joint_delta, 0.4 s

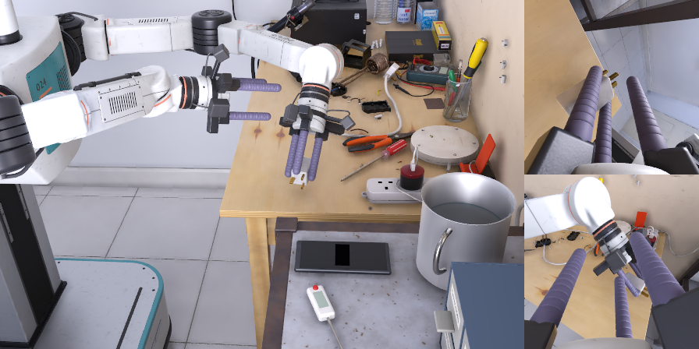R joints 130 50 58 136 7 56 40, 616 -49 221, 87 43 -25, 47 -56 68, 70. L joints 87 18 96 66 101 83 7, 682 -109 72, -17 -69 -70, -12 -69 71, 41. Torso joints 538. Camera 757 -1210 790, -12 83 -55, 99 11 -5

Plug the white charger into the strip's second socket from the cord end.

R493483523486516502527500 L497537519517529488651489
